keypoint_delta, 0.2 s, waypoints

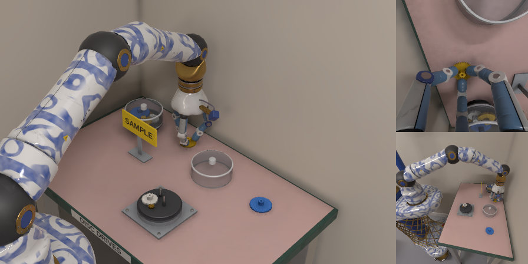R 6 919 1222, -1 100 0, -98 -1 -19, 19, tips 0 -17 146, 15 8 146, -15 9 146. Base. Camera 939, 2 59 80, 100 -3 0

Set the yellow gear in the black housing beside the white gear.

R500501500493499498509499501t500504500i496498500m504498500 B500500500
